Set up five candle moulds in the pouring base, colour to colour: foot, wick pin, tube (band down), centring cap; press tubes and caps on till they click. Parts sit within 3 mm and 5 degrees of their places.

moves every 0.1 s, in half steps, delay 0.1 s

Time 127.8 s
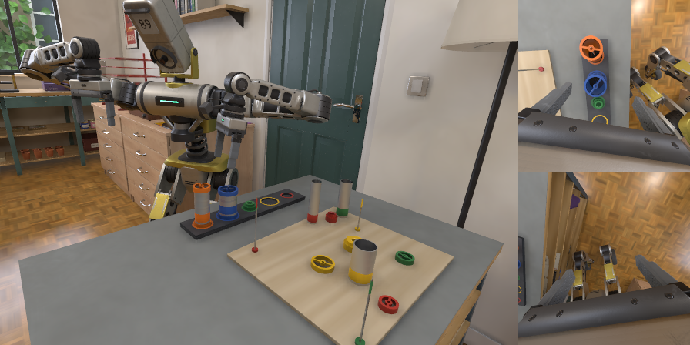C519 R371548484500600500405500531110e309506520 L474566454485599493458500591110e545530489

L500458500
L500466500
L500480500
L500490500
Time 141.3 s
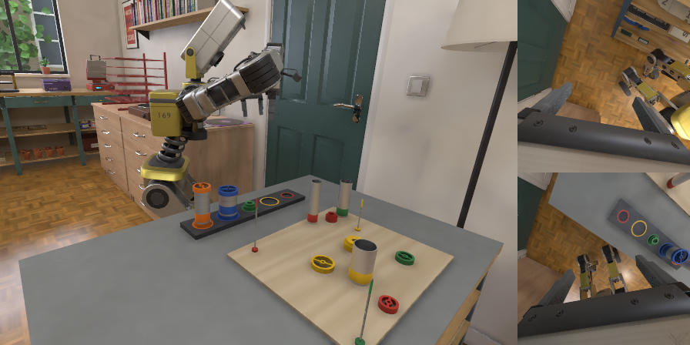C519 R511544516500600500488500401110e497506447 L494558629513599488434500425110e436529679

R516508470500538500500
R514510469500538500500e481504480
R514512469500536500500
R514510469498536499500
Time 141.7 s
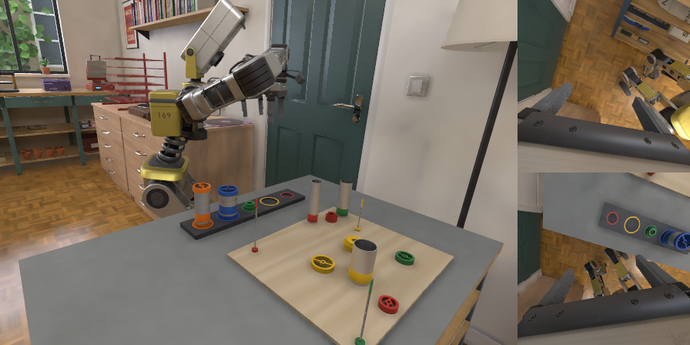C519 R515546510500600500460500408110e493508442 L494558629513599488434500425110e436529679

R516510470500538500500
R515510472500538500500
R513510471500536500500
R514510469500536500500
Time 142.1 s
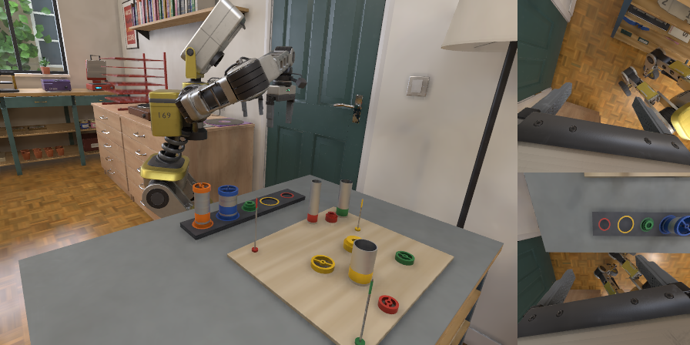C519 R518548503500600500435500424110e490511438 L494558629513599488434500425110e436529679

R514510469500538500500
R514510469498538499500
R516510470498536499500
R516512470500536500500e484504488
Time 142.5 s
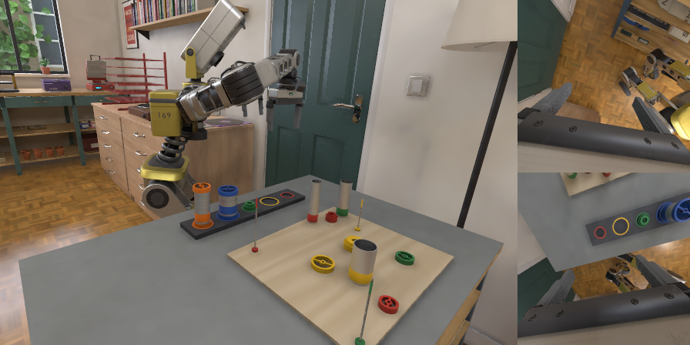C519 R521550496500600500416500445110e487513435 L494558629513599488434500425110e436529679

R514512469500536500500
R513508471500536500500
R513510471500538500500
R514512469500538500500
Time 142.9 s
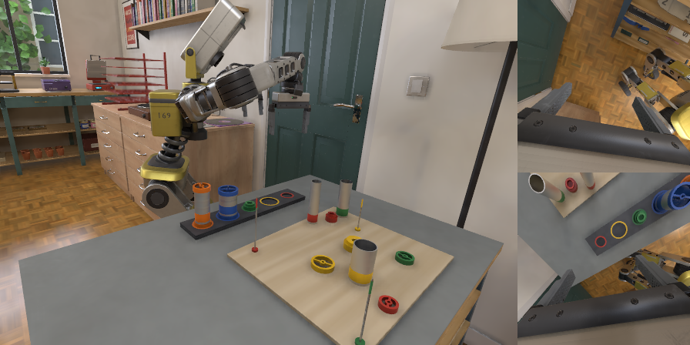C519 R524552490500600500404500471110e483515432 L494558629513599488434500425110e436529679

R514510469500536500500
R516510470500536500500
R516510470500536500500
R513510471500536500500
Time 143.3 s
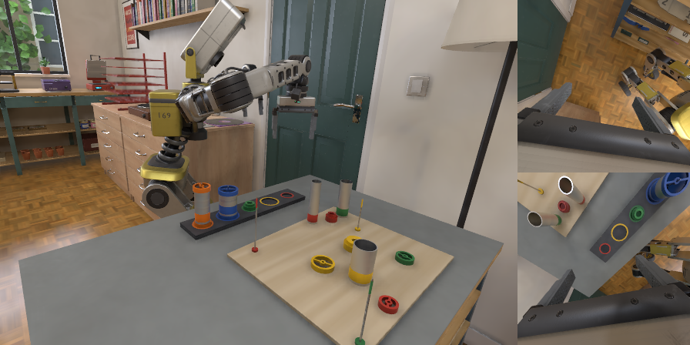C519 R528555483500600500400500499110e481517430 L494558629513599488434500425110e436529679

R513510471498538499500
R516510470498538499500
R516510470500536500500
R514512469500536500500
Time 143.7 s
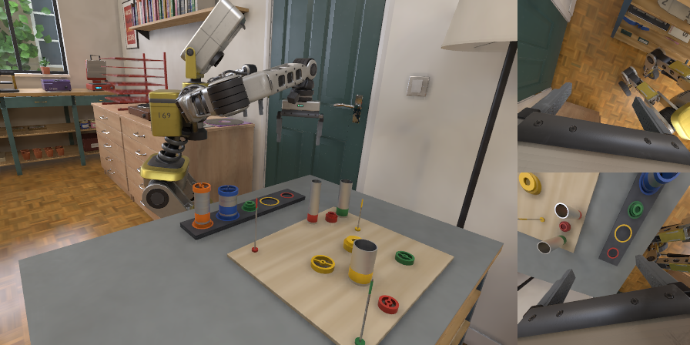C519 R531557476500600500404500528110e479519429 L494558629513599488434500425110e436529679

R513510471500536500500
R513510471500538500500e491500496
R516510470500538500500
R516510470500536500500
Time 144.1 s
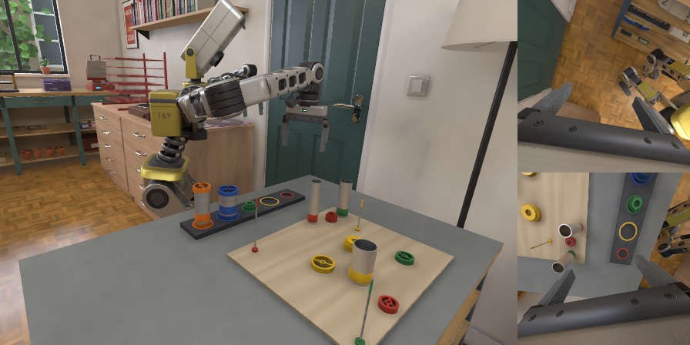C519 R534559469500600500416500554110e477520428 L494558629513599488434500425110e436529679

R516510470500536500500
R514510469498536499500
R513510471498536499500
R513510471500538500500
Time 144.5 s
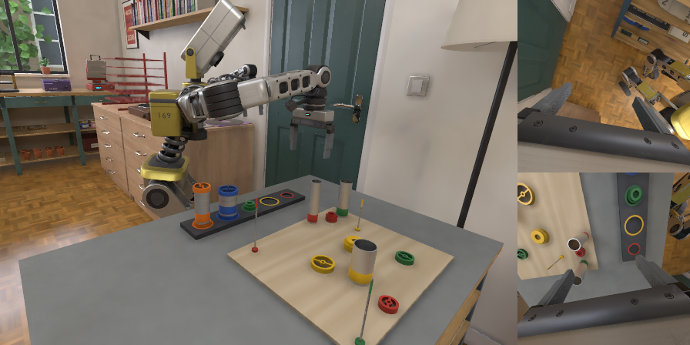C519 R538562463500600500435500576110e477521427 L494558629513599488434500425110e436529679

R514510469500538500500
R514512469500536500500
R516512470500536500500
R516510470500536500500
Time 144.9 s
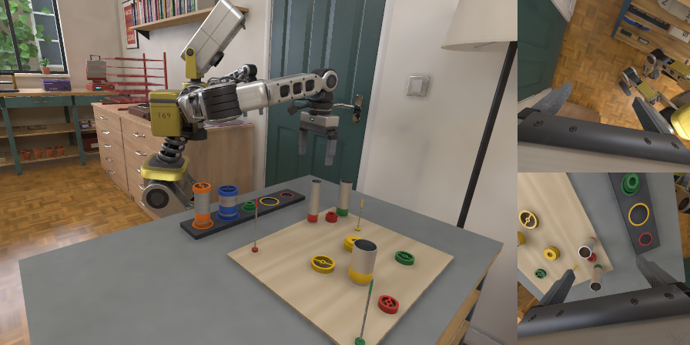C519 R541564456499600500459500591110e477522427 L494558629513599488434500425110e436529679

R515510472498536499500
R513510471498538499500
R514510469500538500500
R514510469500536500500e504496502
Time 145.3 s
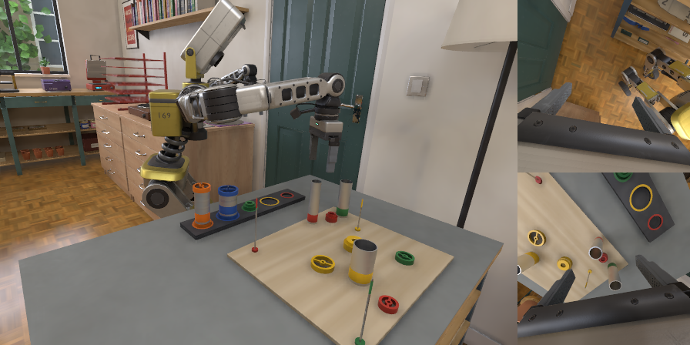C519 R544566449500600500487500599110e477523427 L494558629513599488434500425110e436529679

R515510472500536500500e505496503
R515510472499536497500e504498502
R514512469498538499500
R514508469500538500500
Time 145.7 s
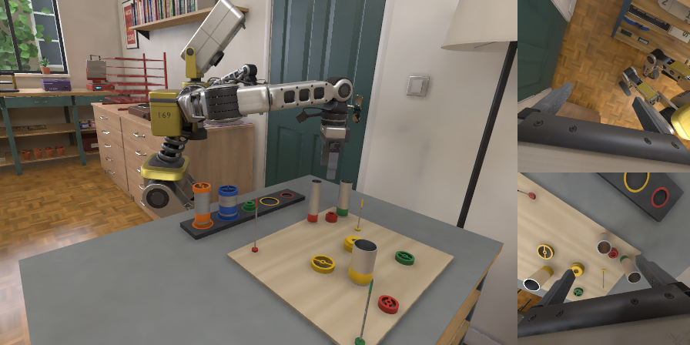C519 R548569443500600500515500599110e478522428 L494558629513599488434500425110e436529679

R516510470500536500500
R516510470500536500500
R514510469500536500500
R513510471498536499500
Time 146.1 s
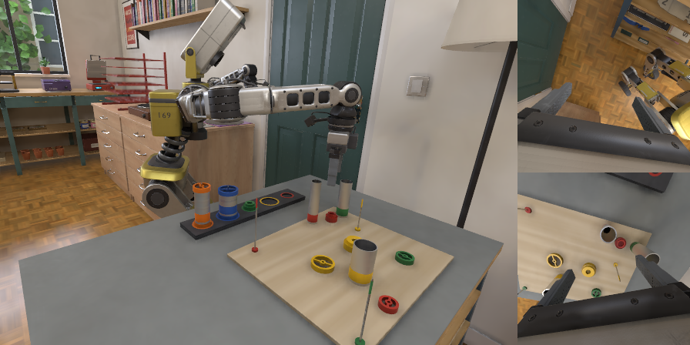C519 R551571436500600500543500590110e480523429 L494558629513599488434500425110e436529679

R513510471498538499500
R516512470500538500500
R516512470500536500500
R513512473500534500500
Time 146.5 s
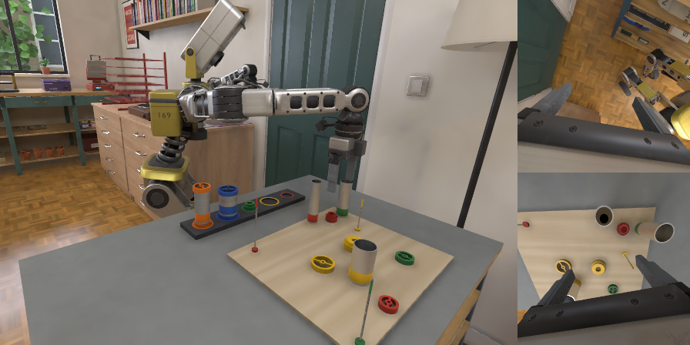C519 R554574429500600500567500574110e483523430 L494558629513599488434500425110e436529679

R508508484500520500500
hold
hold
hold
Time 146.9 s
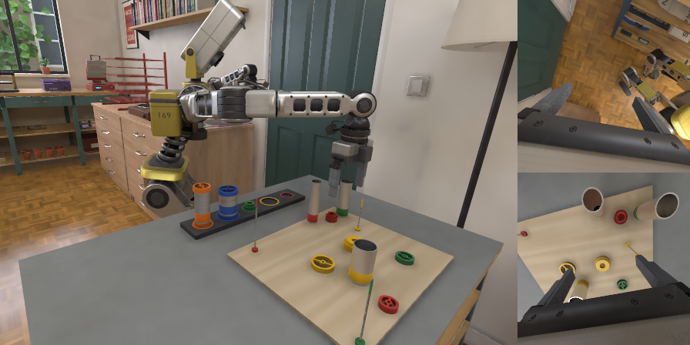C519 R556575426500600500576500565110e484523431 L494558629513599488434500425110e436529679

R507506485498516499500
R513514473500532500500
R514520469500538500500
R515522472500538500500
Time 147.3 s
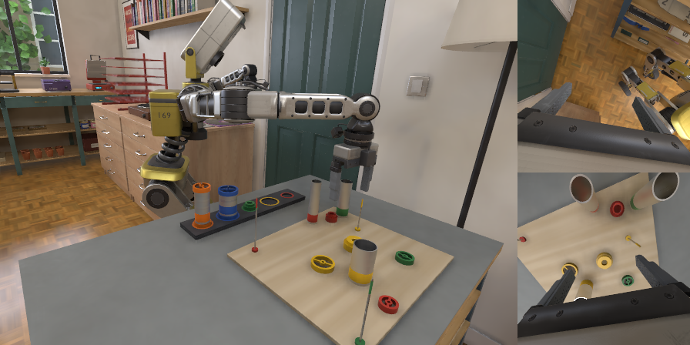C519 R558577422500600500587500549110e487524432 L494558629513599488434500425110e436529679

R515526472500536500500
R514530474498532499500
R511530476498528499500
R508530482500522500500
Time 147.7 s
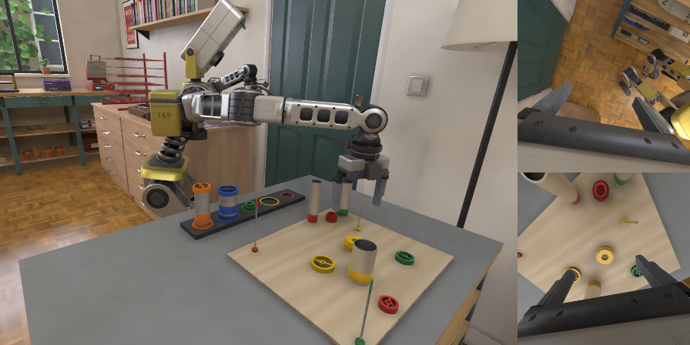C519 R561584416500600500597500526110e492526436 L494558629513599488434500425110e436529679

R506534487500516500500
R504536491500510500500
R503524495500506500500
hold
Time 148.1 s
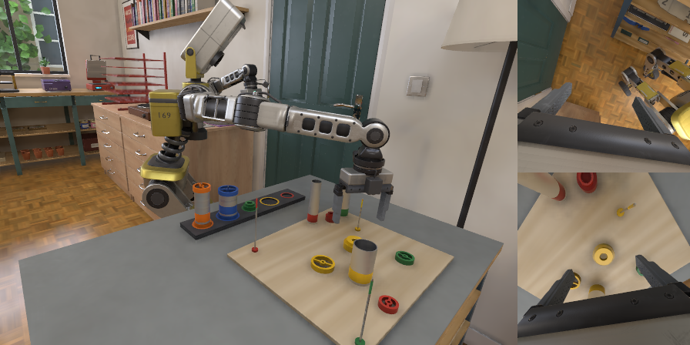C519 R562591414500600500599500517110e494530438 L494558629513599488434500425110e436529679

R500484500
R500466500
R500468500
R500480500
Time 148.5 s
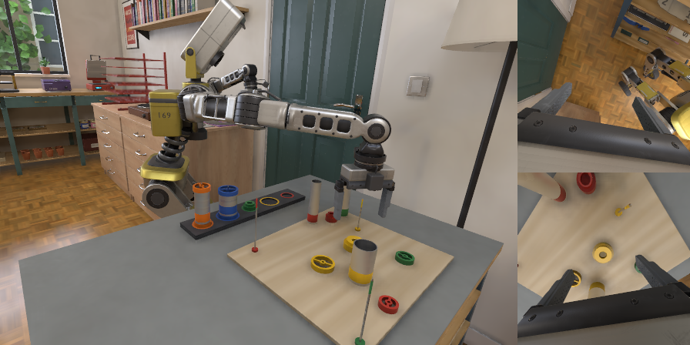C519 R562585414500600500599500517110e494528438 L494558629513599488434500425110e436529679

R500490500
hold
hold
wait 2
R500496500500500500460
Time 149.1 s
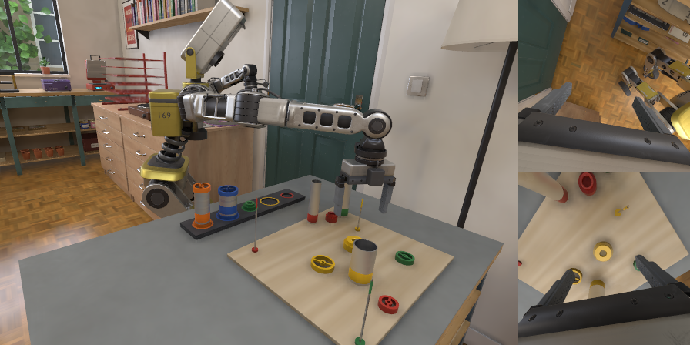C519 R562584414500600500599500517110e494527438 L494558629513599488434500425110e436529679

R500492500
R500502500
R498518499
R498540499e498508499
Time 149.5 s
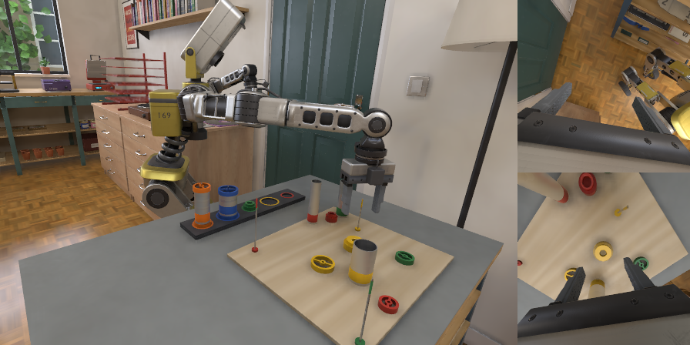C519 R562585414500600500599500517070e494528437 L494558629513599488434500425110e436529679

R498554499
R499556502
R500550500
R500532500
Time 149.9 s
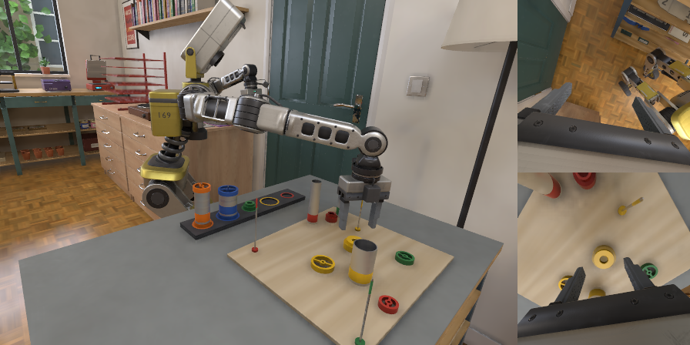C519 R562597414500600500599500517070e495531438 L494558629513599488434500425110e436529679

R500518500
hold
R500502500
hold
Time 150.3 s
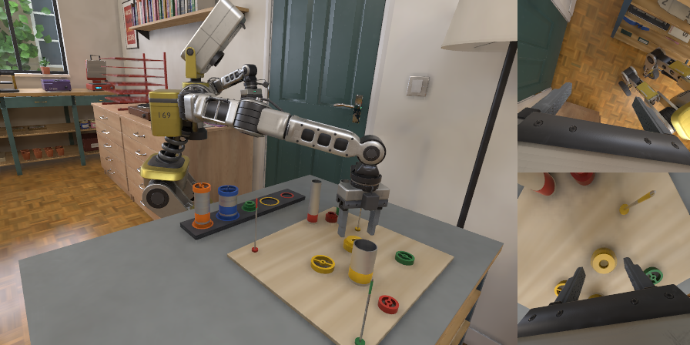C519 R562599414500600500599500517070e495532438 L494558629513599488434500425110e436529679

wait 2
R501508498
R501518498
R500530500
R500534500
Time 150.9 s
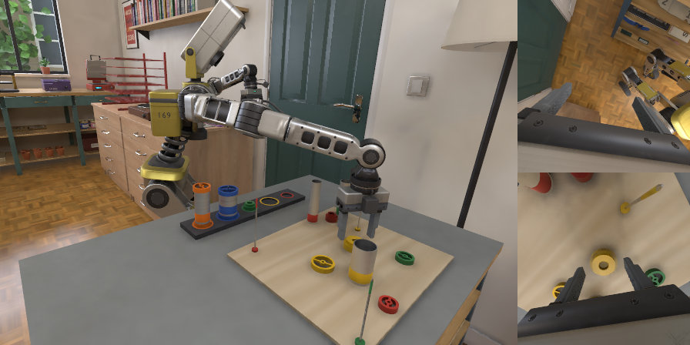C519 R562603414500600500599500517070e496534439 L494558629513599488434500425110e436529679

R500528500
R500516500
R500506500
R500502500
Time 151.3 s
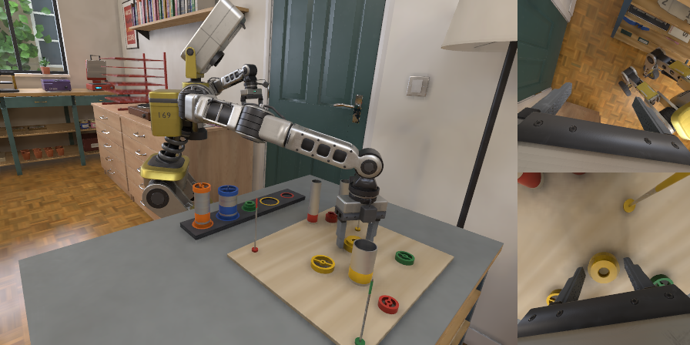C519 R562607414500600500599500517070e496536439 L494558629513599488434500425110e436529679

R500500500500500500460
R500500500500500500460
R500500500500500500460
R500500500500500500490
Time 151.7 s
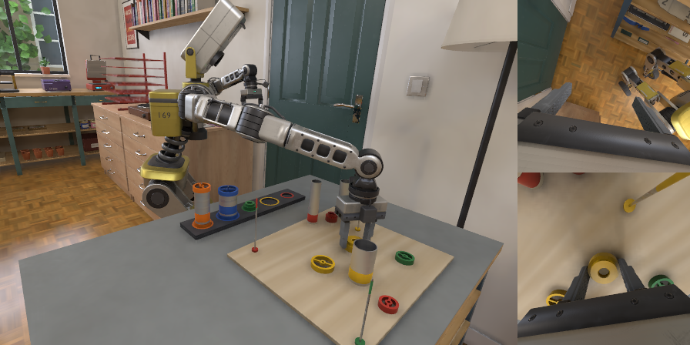C519 R562607414500600500599500517052e496536439 L494558629513599488434500425110e436529679

R500500500500500500490
R500500500500500500490
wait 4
R500490500
R500478500
R500458500
R500442500
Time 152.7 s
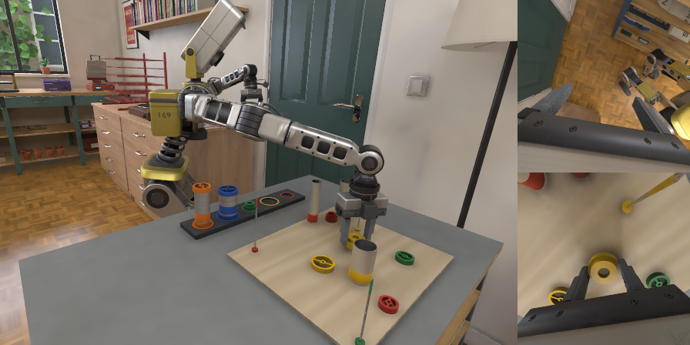C519 R562602414500600500599500517052e495534438 L494558629513599488434500425110e436529679

R499436502
R496440505500498500500
R491446509500496500500
R489448515500494500500
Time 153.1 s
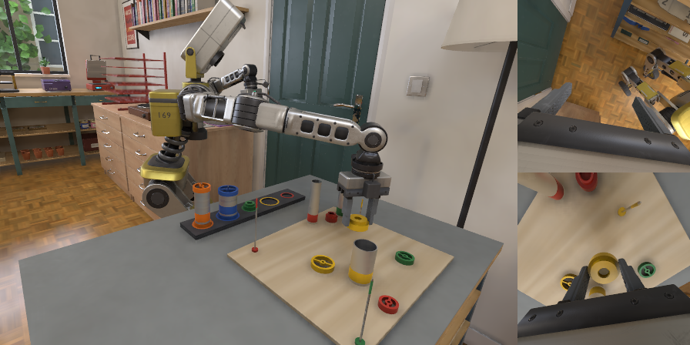C519 R561589415500600500598500519052e492528436 L494558629513599488434500425110e436529679

R485452517500494500500
R483458523500492500500
R478462528500490500500
R477466531502488501500
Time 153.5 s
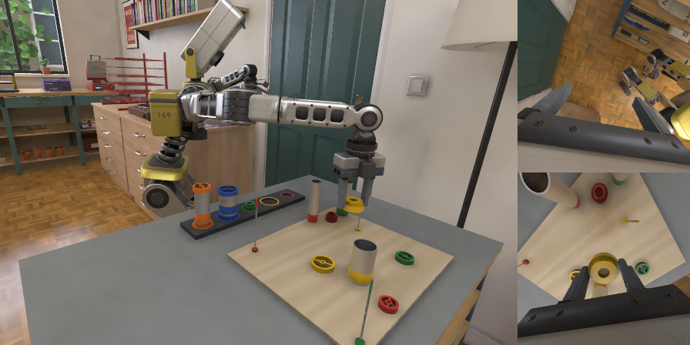C519 R557579420500600499597500525052e485524431 L494558629513599488434500425110e436529679

R473470534502486501500
R471472539500486500500
R467476542500484500500
R464480545502482501500
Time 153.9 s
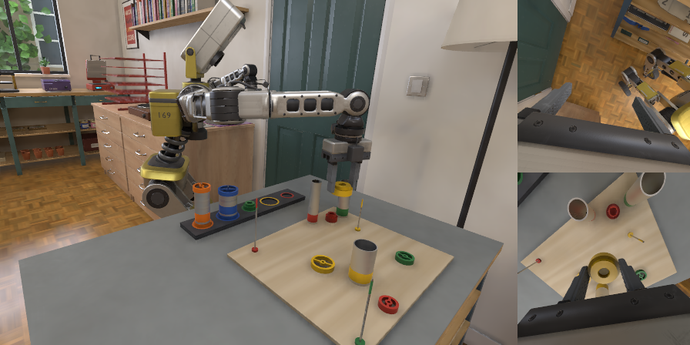C519 R550573428501600500593500536052e478524427 L494558629513599488434500425110e436529679

R461484550502482501500
R456488557499480502500
R454490560499476502500
R451494563502476501500
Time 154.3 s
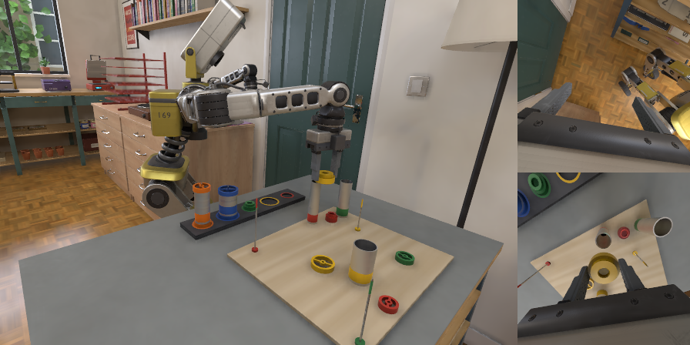C519 R541570440500600499586500550052e471526424 L494558629513599488434500425110e436529679

R447498566502476501500
R447500568502474501500
R450502565502474501500
R454506560502478501500
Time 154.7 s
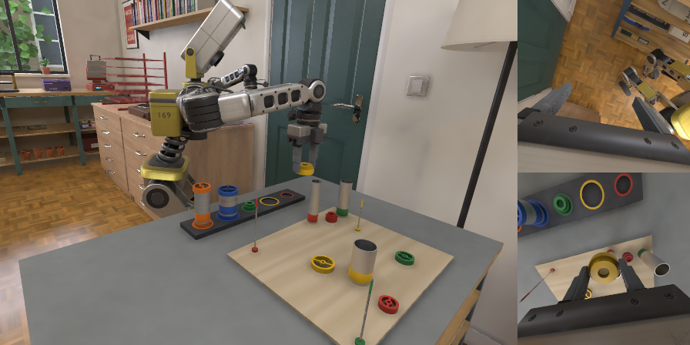C519 R529570455501600500575500566052e466528422 L494558629513599488434500425110e436529679

R458512558502480501500
R460516554500480500500
R461520550499480502500
R463524547501482503500
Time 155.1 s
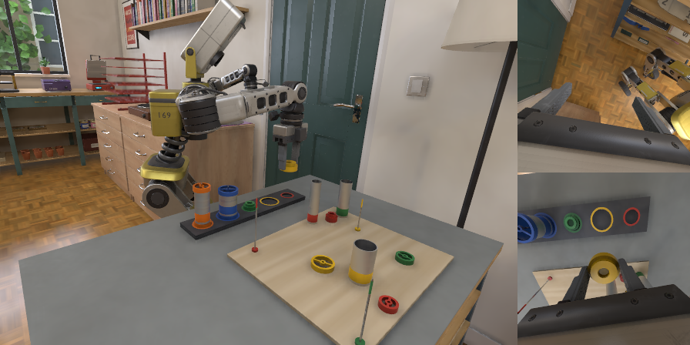C519 R520573467500600499564500577052e465529422 L494558629513599488434500425110e436529679

R467528542502484501500
R472532536500486500500
R477536531500488500500
R478540528502490501500
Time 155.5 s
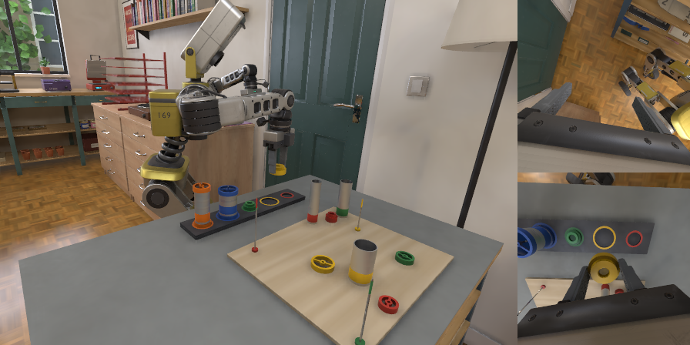C519 R514581475500600500555500583052e465530422 L494558629513599488434500425110e436529679

R484542521500492500500
R488546516500494500500e505498503
R491552511500496500500e504500502
R494554508501496498500e505504504
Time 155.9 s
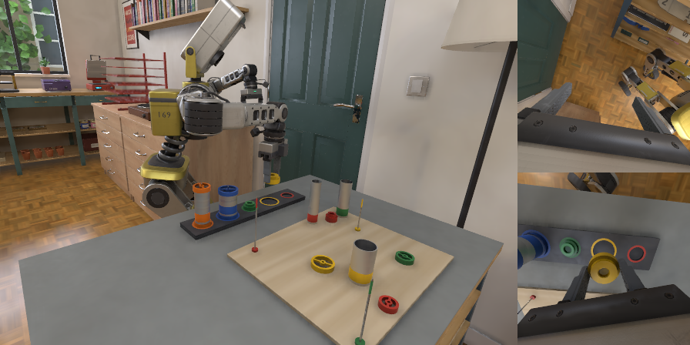C519 R511591479500600500551500586052e466530422 L494558629513599488434500425110e436528679

R497554505e505506503
R499550502e509504504
R500538500
R500522500
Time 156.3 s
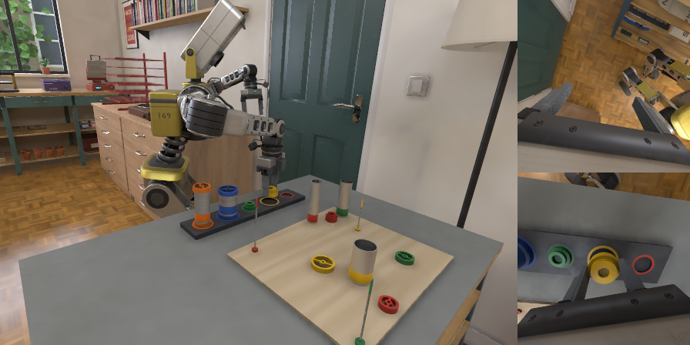C519 R510602480500600500550500587052e468531423 L494558629513599488434500425110e436529679

hold
R501502498
hold
hold
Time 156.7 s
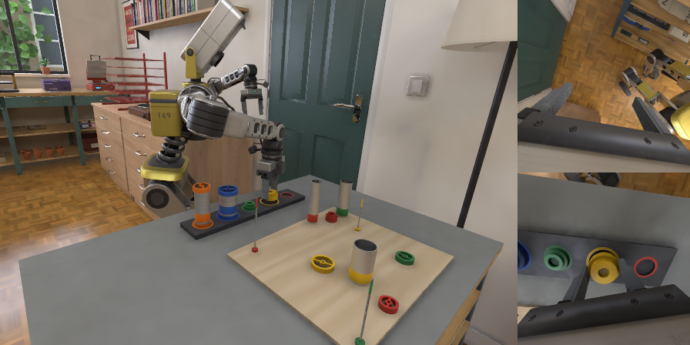C519 R510603479500600500550500587052e468531423 L494558629513599488434500425110e436529679

hold
R499504497
R500510496
R499516497
R500516500
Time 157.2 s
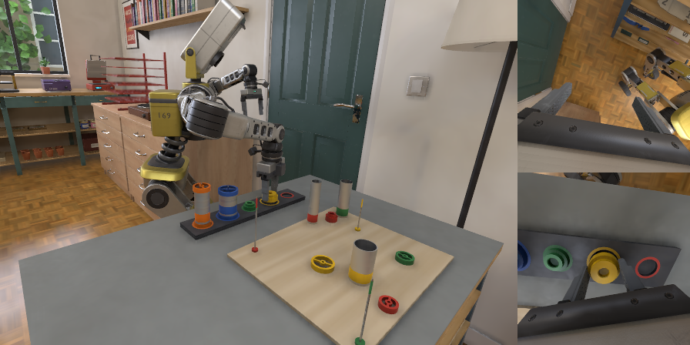C519 R510605479500600500550500587052e468531423 L494558629513599488434500425110e436529679

R500516500
R500514500
R500508500
hold
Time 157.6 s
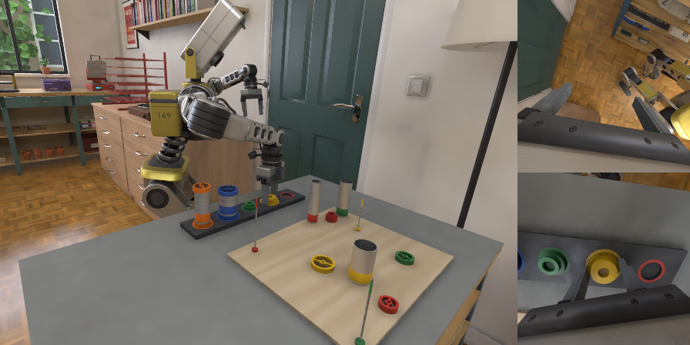C519 R510607479500600500550500587052e469532423 L494558629513599488434500425110e436529679

hold
R500502500
R500500500500500500517
hold
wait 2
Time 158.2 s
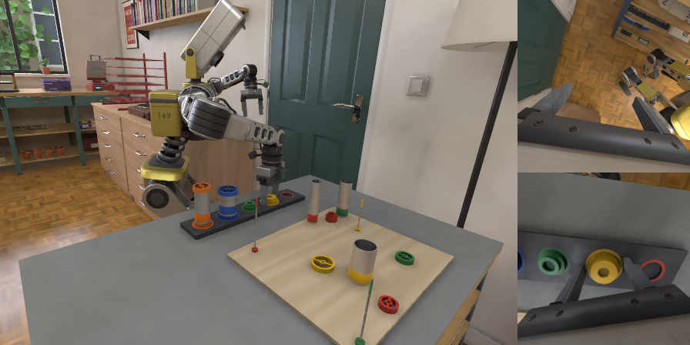C519 R510608479500600500550500586069e469532423 L494558629513599488434500425110e436529679

hold
R500490500
R500478500
R500462500
R503446499
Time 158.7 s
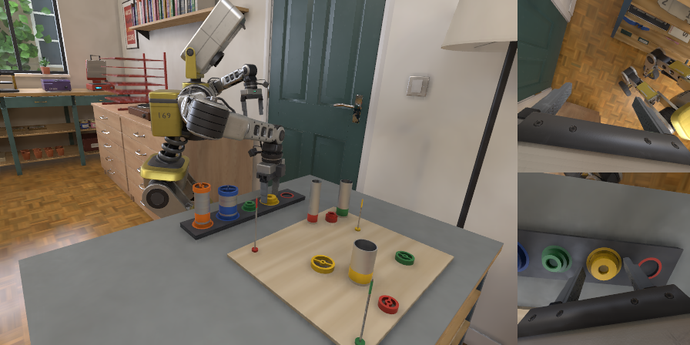C519 R510603479500600500550500587069e468531423 L494558629513599488434500425110e436529679

R507440494500498500500
R510442492500496500500
R516448490498494499500
R522452486499494497500
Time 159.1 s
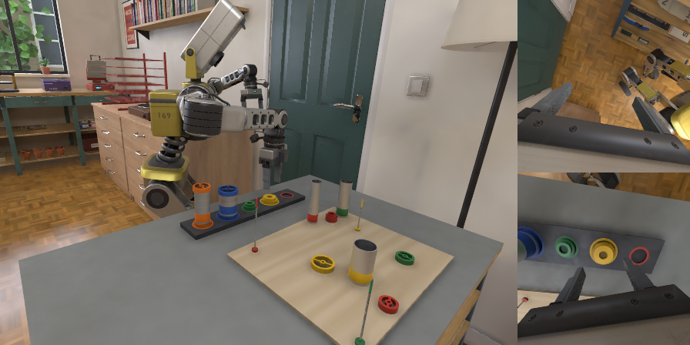C519 R513590477501600499548500588069e466530422 L494558629513599488434500425110e436529679

R526456481499492497500
R530460478497490497477
R535464477497488497500
R539466472498488495500
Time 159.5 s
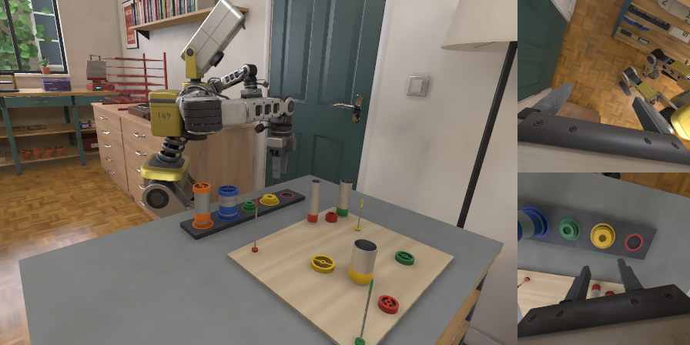C519 R519581473503600498541500591046e466529422 L494558629513599488434500425110e436529679

R545470470498486495500
R548474467498484495500
R553478465496484494500
R555482462497484492500
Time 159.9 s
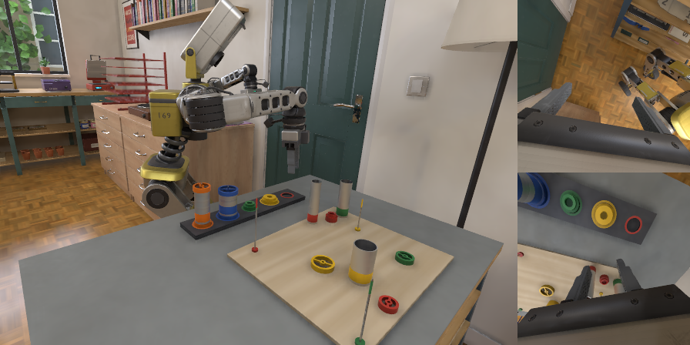C519 R530575465508600498530500595046e468527423 L494558629513599488434500425110e436529679

R561486458497480492500e513486506
R567488454498478490500
R577490447499474488500
R586492443499472488500
